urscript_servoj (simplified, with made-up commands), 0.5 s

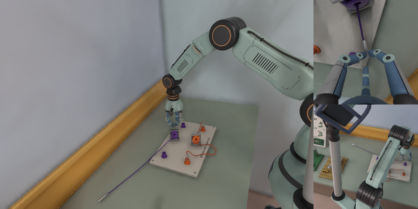R joints -9 46 83 -2 44 3, 557 89 847, 0 0 -100, 99 12 0, 35, tips 0 -7 146, 14 8 149, -46 27 152. Torso joints 283. Base. Camera -137 689 1460, 72 -51 -47, -62 -78 -10
servoj([-0.1521, 0.8025, 1.4515, -0.0265, 0.7647, 0.0491])
rq_move(192)
set_thumb([0.000, -0.007, 0.146])
set_index([0.014, 0.008, 0.149])
set_middle([-0.046, 0.027, 0.152])
set_torso([0.283])
set_base([0.000, 0.000, 0.0000])

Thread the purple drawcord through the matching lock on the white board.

servoj([-0.1507, 0.8203, 1.4632, -0.1003, 0.7022, 0.1529])
rq_move(197)
set_thumb([0.000, -0.006, 0.145])
set_index([0.012, 0.006, 0.148])
